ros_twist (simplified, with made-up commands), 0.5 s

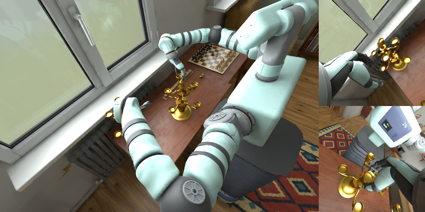R 450 -41 286, -2 1 -100, -96 27 2, 31, tips 12 17 104, 21 59 105, 6 61 105. L 414 403 373, 0 0 -100, -100 1 0, 53, tips 13 -6 104, 20 -72 105, 6 -72 105. Base. Camera 37 536 909, 46 -41 -79, -76 -64 -11

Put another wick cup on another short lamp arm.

right_twist: {linear: {x: 0.001, y: -0.002, z: -0.021}, angular: {x: 0.07, y: -0.09, z: 0.00}}
right_gripper: {position: 0.014}
right_thumb: {thumb_x: 0.000, thumb_y: 0.000, thumb_z: 0.000}
right_index: {index_x: 0.000, index_y: 0.000, index_z: 0.000}
right_middle: {middle_x: 0.000, middle_y: 0.000, middle_z: 0.000}
left_twist: {linear: {x: 0.000, y: 0.000, z: 0.000}, angular: {x: 0.00, y: 0.00, z: 0.00}}
left_gripper: {position: 0.053}
left_thumb: {thumb_x: 0.000, thumb_y: 0.000, thumb_z: 0.000}
left_index: {index_x: 0.000, index_y: 0.000, index_z: 0.000}
left_middle: {middle_x: 0.000, middle_y: 0.000, middle_z: 0.000}
cmd_vel: {linear: {x: 0.000, y: 0.000}, angular: {z: 0.000}}
